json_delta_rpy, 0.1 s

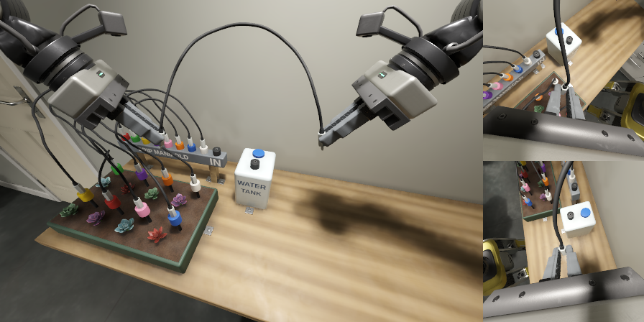R 387 -156 281, 15 53 -84, 96 -27 0, 12. L 389 158 281, 18 -51 -84, -94 -33 -1, 12. Base. Head 0 40. Camera 125 0 440, 77 0 -64, 0 -100 0

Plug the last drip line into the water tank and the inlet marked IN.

{"right": {"position": {"x": 2.3, "y": 3.9, "z": -2.6}, "rotation": {"roll": 0.8, "pitch": -0.3, "yaw": -0.5}, "grip": 0.00}, "left": {"position": {"x": 5.3, "y": -4.0, "z": -4.1}, "rotation": {"roll": -0.6, "pitch": -0.9, "yaw": 3.6}, "grip": 0.00}}
